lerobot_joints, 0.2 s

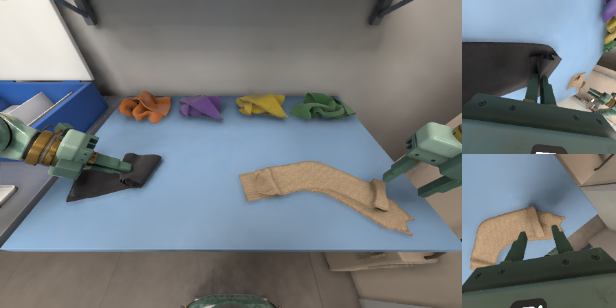R joints 120 86 -84 133 -123 127 -142, 398 -363 885, 1 0 -100, -58 -82 -1, 50. L joints 83 87 -68 123 137 -66 56, 466 274 838, 17 -66 -73, 17 -71 68, 7. Torso joints 141. Base. Head 0 50. Camera 241 0 1166, 64 0 -77, 0 -100 0
{"right_j1.pos": 119.6, "right_j2.pos": 86.3, "right_j3.pos": -83.6, "right_j4.pos": 132.7, "right_j5.pos": -123.4, "right_j6.pos": 126.6, "right_j7.pos": -142.0, "right_grip.pos": 46, "left_j1.pos": 83.1, "left_j2.pos": 87.5, "left_j3.pos": -68.2, "left_j4.pos": 122.6, "left_j5.pos": 137.0, "left_j6.pos": -66.3, "left_j7.pos": 55.8, "left_grip.pos": 6, "t1.pos": 141.3, "forward.pos": 0.0, "left.pos": 0.0, "turn_left.pos": 0.0, "pan.pos": 0.0, "tilt.pos": 50.0}

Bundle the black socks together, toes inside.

{"right_j1.pos": 119.6, "right_j2.pos": 86.2, "right_j3.pos": -83.6, "right_j4.pos": 132.7, "right_j5.pos": -123.4, "right_j6.pos": 126.6, "right_j7.pos": -142.0, "right_grip.pos": 46, "left_j1.pos": 82.6, "left_j2.pos": 88.1, "left_j3.pos": -68.5, "left_j4.pos": 122.2, "left_j5.pos": 137.4, "left_j6.pos": -66.0, "left_j7.pos": 54.4, "left_grip.pos": 5, "t1.pos": 141.2, "forward.pos": 0.1, "left.pos": 0.1, "turn_left.pos": 0.0, "pan.pos": 0.0, "tilt.pos": 50.0}
